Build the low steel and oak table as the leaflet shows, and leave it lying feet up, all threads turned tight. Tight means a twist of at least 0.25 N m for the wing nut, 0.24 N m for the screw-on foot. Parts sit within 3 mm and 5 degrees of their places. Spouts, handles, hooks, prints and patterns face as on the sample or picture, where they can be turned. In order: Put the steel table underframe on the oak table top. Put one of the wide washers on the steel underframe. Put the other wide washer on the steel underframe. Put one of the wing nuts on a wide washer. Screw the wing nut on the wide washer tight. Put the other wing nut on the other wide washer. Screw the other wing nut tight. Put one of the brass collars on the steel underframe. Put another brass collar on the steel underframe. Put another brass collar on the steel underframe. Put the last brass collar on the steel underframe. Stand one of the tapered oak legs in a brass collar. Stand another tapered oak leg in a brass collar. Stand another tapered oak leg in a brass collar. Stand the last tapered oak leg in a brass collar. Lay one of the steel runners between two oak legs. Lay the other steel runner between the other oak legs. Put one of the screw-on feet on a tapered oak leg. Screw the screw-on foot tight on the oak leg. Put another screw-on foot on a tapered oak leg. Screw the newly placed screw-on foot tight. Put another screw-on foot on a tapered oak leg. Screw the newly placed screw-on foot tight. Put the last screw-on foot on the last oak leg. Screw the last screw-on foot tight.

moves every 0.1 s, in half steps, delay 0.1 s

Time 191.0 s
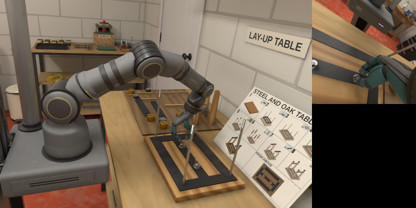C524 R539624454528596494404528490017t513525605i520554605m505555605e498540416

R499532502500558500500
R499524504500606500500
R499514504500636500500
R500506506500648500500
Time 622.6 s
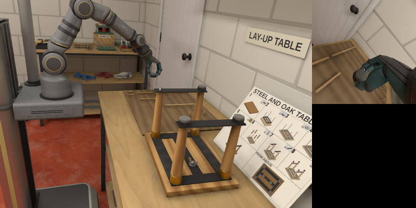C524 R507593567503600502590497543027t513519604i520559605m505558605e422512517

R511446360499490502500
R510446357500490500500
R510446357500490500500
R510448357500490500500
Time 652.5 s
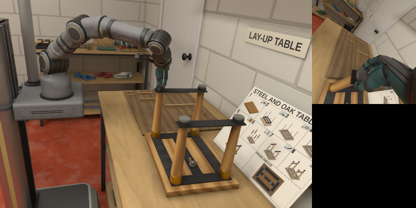C524 R513578472501600500532500595027t512519604i520559605m505558605e435530477

Rt503528491i498486496m499486495
R500498500500508500500t503526491
R502498501500544500500t503524493i499488497m500488496
R502498501500590500500t503521494i499490497m500490497
R499500502500626500500t502518495i499491498m500491497
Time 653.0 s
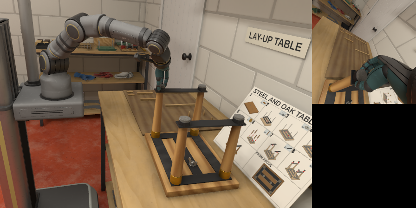C524 R513578472500600500549500587027t512518604i520559605m505557605e431526479

R499500502500644500500t502516496i499493498m500493498
R499500502500650500500t502515497i499494499
R497500500500650500500t502514497m500494498
R497500500500644500500t503514497
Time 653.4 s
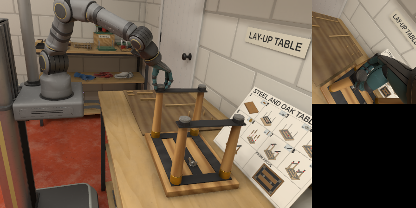C524 R513578472499600500596501527028t511518604i520559605m505558605e419512492

R499500502498636499500t503515497m500493498e478474586
R500502503500632497500t503516496i499491498m500491497
R500500503500632497500t503517496i499490498m500490497e517498577
R502500501498634499500
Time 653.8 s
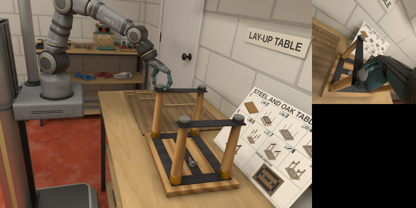C524 R512578472499600501590502456028t512519604i520560605m505559605e416509504

R502498501496640499500
R502498501494648500500
R503498500494654500500
R503498500494656500500
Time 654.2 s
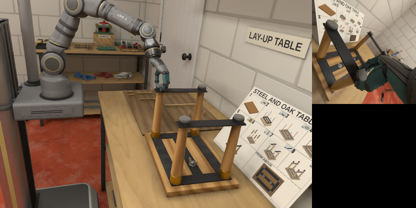C524 R512578472500600502534502406028t512518604i520559605m505558605e427514513

R503498503496656502500
R502500504496644502500t502512497i499494498m500494498
R502500504497600503500t501504500i500499500m500499500
R502500504497552503500t501500500i500501500m500501500
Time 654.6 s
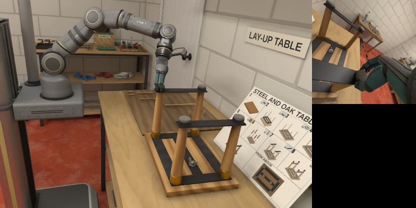C524 R512578472501600501459501409029t511517604i520558605m505558605e444528515

R502500504499510502500t501499500i500502500m500501500
R500500503499478502500t502499500i500502500m500502500
R502500501500436500500t502498500i500503500m500502500
R500498500500396500500t501495500i500506500m500505500
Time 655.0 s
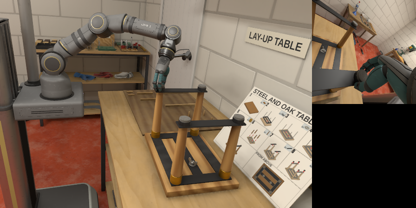C524 R513578472500600500463500407033t512515605i520561605m505561605e444528516

R500500500500368500500t501496500i500505500m500506500
R499500502500356500500t500498500
R499502504500352500500i500501500m501502500
R499500504500352500500
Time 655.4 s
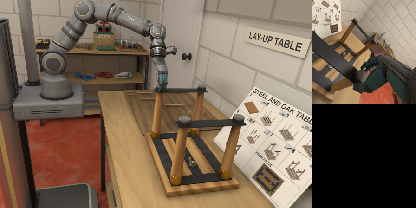C524 R513578472499600501534501406042t512512605i520566605m505567605e427514514

R500500503498358499500
R500498500500366497500
R501498498500372497500e463490435
R503496500500374497500i500496500
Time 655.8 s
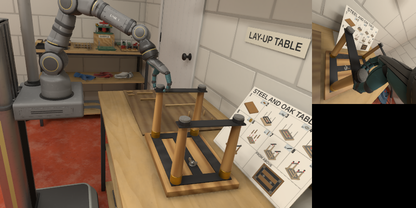C524 R512578471498600501589502454044t512512605i518571605m506566605e417509505

R505496504500370497500i501493500e498510422
R507496511501362496500i503491500
R506494518503352497500i506490500
R505494525505346497500i507489499
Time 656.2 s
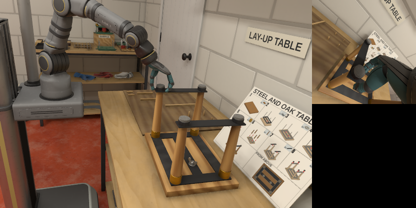C524 R512578469498600498598502520043t512512605i514570605m505566605e419512493

R502494525504342498500t500504500i507498500m501496500
R499496517504344498500t500505500i504497500m500495500
R497500497503364500500i501500500m500495500
R498502493504410501500t500504500i500499500m500495500
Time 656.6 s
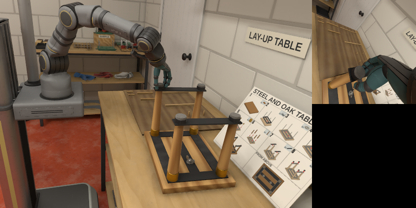C524 R513577473500600499552501586036t512516605i520567606m505562605e431524480

R495502496502470501500t500504500i500499500m500496500
R494502498502542501500t500501500i500498500m500499500
R494502498500598500500t501510498i500493499m500495498
R496502499500634500500t502520494i499487498m499490496
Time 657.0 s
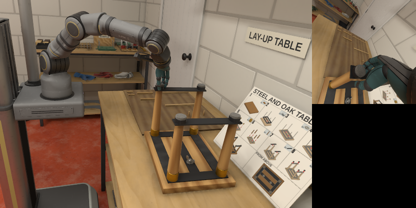C524 R513578472500600500553500585032t513520604i520568605m505560606e430524480

R497502497500650500500t503529489i498483497m499485494
R497500495500654500500
R497500497500650500500t503519493i499485498m500492498
R500498503498644499500
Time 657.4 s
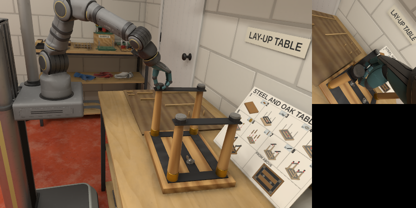C524 R512578471498600499598502521008t510533601i519560605m505546600e419512493

R503498505500638497500t504509498i500491499m500500502e482480584
R505498507498634496500t504503500i500496499m500501502
R505498507498632496500t504498502i500499500m500502503e521502575
R505496507498638496500t504495503
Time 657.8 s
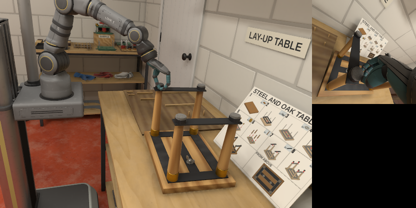C524 R512578471497600501587503451000t508538600i519554604m505547603e417510505

R506496505495644496500t505489503i500502501m501508502
R508496506495652496500t506481504i500504501m501510501
R508496506493652496500t507478504
R508496512494614498500t509479504
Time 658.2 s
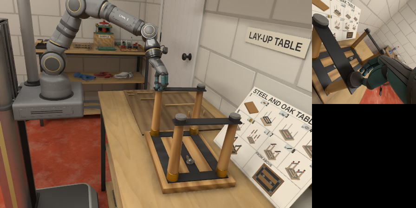C524 R511578470499600502527502404015t503529601i520557605m506556605e428515514

Rt512481504
Rt516486503
R510500506498512499500t519491502
Rt523500501
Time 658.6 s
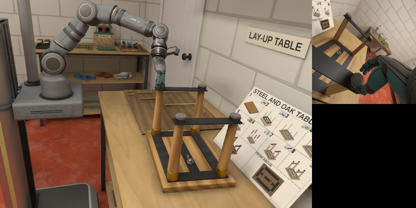C524 R512578473500600500499500400039t506506604i520558605m506558605e434519517

Rt519507500
Rt514513499
Rt509516499
R500500497500500500500t502518499
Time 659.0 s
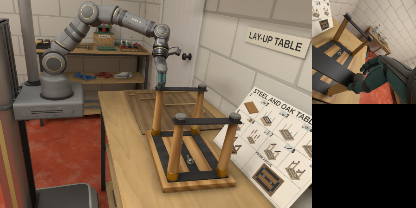C524 R513578473500600500498500400038t525507604i520558605m506558605e435520517

Rt499519499
Rt494519498
Rt494519498
Rt493519498
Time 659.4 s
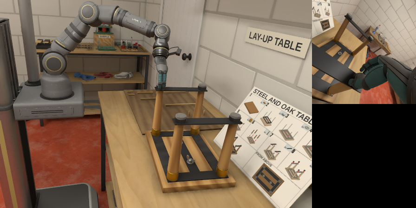C524 R513578474500600500499500400032t526514605i520558605m506558605e435520517

Rt492520497
Rt490520497
R495498488t489520496
R495498488t487515497i500506500m500506500
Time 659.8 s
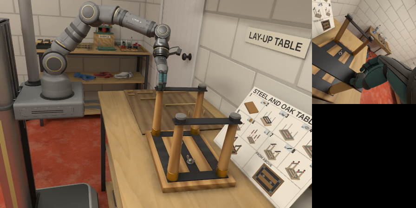C524 R514578474500600501499501400029t525516605i520558605m506558605e435520517

R498498490t486509497i500511500m500511500
R501498493t485507497
R504498498t486506497
R502498504500496500500t484507497
